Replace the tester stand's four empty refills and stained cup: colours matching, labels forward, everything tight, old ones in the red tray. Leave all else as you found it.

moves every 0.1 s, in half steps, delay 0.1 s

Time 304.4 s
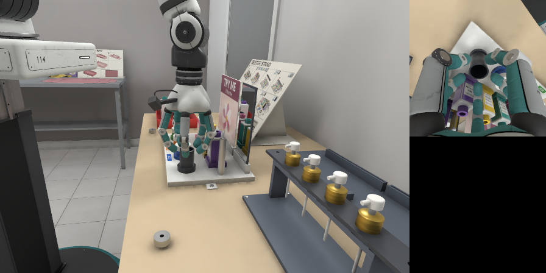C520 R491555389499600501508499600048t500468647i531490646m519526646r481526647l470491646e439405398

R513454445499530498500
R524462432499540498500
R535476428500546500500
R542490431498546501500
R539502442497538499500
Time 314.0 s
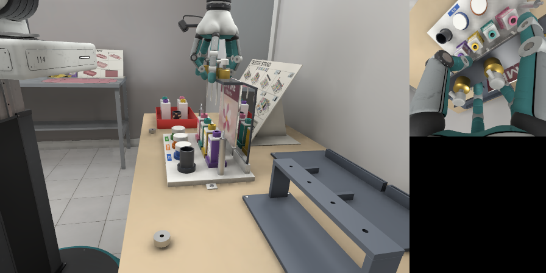C520 R507518417500600499598500519039t500473646i590470645m515523646r484523646l410470645e424395410

R494548517m496481492r504482492
R497530504
R497512499
hold
hold
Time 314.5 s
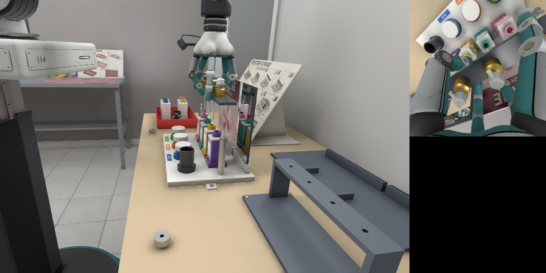C520 R506528421500600500598500519039t500473646i590470645m516522646r484522646l410470645e429398413

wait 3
R498496497
hold
R498496497
hold
hold
R496508497500502500500
R496520497
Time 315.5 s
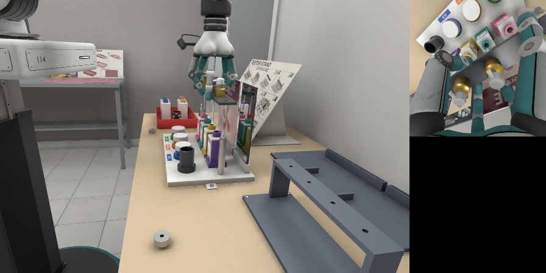C520 R506528421500600500598500519039t500473646i590470645m516522646r484522646l410470645e429398413

R497528499m497481492r503482492
R497530499
R496530497
R496530497
R497530499
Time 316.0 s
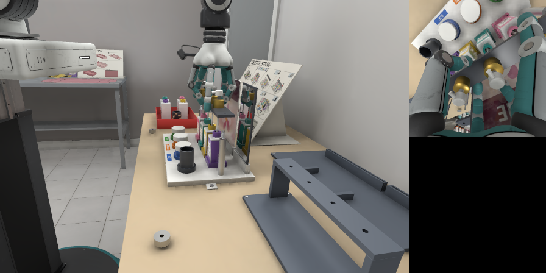C520 R506535421500600500598500518039t500472646i590470645m516522646r484522646l410470645e434400413

R499526498
R499514498
hold
hold
R496498497
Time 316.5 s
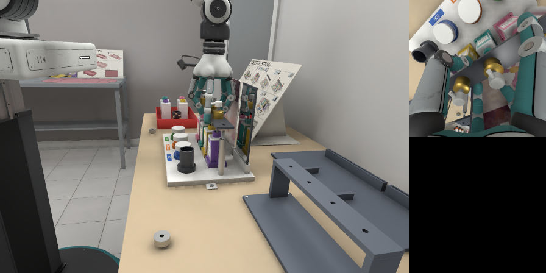C520 R506541421500600500598500518039t500472646i590470645m516522646r484522646l410470645e437403414

R496500497
R497502499
R497504499
R497508499
R496508497
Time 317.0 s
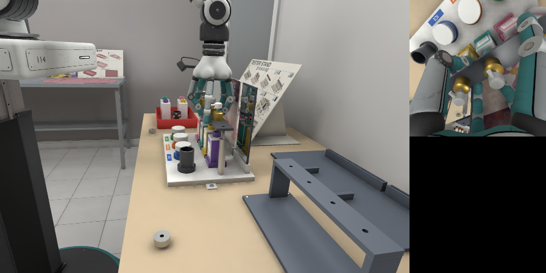C520 R506543421500600500598500518039t500472646i590470645m516522646r484522646l410470645e438403414

R499508498m498481492r502482492
R499508498
R497508499
R496508497
R496508497
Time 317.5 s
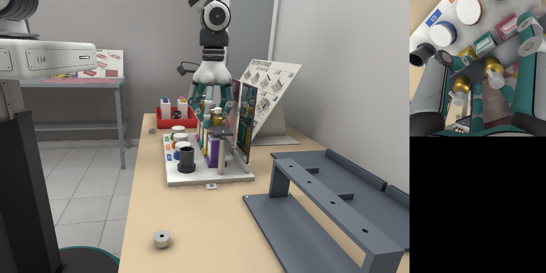C520 R506546421500600500598500518039t500472646i590469645m516522646r484522646l410470645e440405414

R499508498
R497508499
hold
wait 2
R498500497t500517492m495488495r504489495
Rt500506498m499495499r500495499
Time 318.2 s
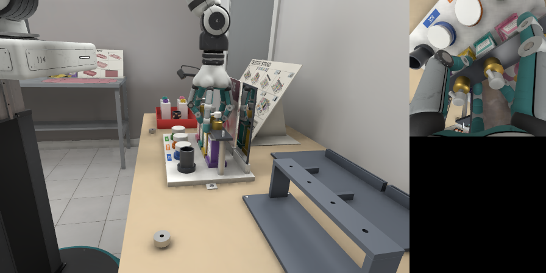C520 R505548421500600500598500518039t500472646i590469645m516522646r484522646l410470645e441406414

Rt500499500i499500500m501500500r499500500l500501500
Ri500499500m501500500r499500500l500499500
Rt500499500i501500500m501500500r499500500l499500500
Ri500501500m501500500r499500500l500501500
Rt500498500m502502500r497502500l500501500
R497498499t500494500i505499497m505505500r495505500l495499497
Rt500493499i511498494m505506499r494506500l483495490
Rt500496500i518496488m503504500r496504501l483495490
Ri516496489r499502500l486496490
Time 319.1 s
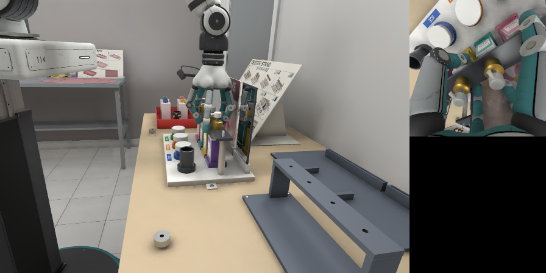C520 R505548421500600500598500518050t500466647i592469643m519526646r481527646l408469644e441406414

Ri509498493l493498494
Ri508498493
Rl497499497
Ri504499497
Ri501499499r500500501
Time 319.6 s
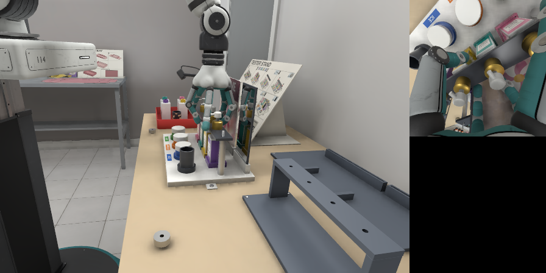C520 R505548421500600500598500518056t500464647i611464630m521530646r479529646l394465635e441406414

Ri501500500l496499496
R499496498t500502500m499499500l492498493
R499478498t500505500m497496500r502497500
R497454499t500505500r503495500
R494438501t500505500m497496500r503495500l496499496
R490434506500504500500t500504500m497496500r503495500
